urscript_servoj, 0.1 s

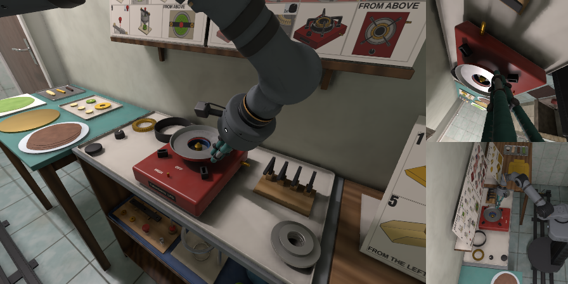R joints -12 57 66 67 10 79 -66, 601 -147 110, 19 52 -84, -28 -79 -55, 7. Torso joints 829. Base. Camera 250 -372 434, 69 46 -56, 56 -83 0
servoj([-0.2165, 1.0035, 1.1546, 1.1677, 0.1832, 1.3716, -1.1588])
rq_move(241)
set_torso([0.829])
set_base([0.000, 0.000, 0.0000])

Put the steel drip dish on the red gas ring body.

servoj([-0.2191, 1.0108, 1.1666, 1.1706, 0.1972, 1.3613, -1.1732])
rq_move(254)
set_base([0.000, 0.000, -0.0003])
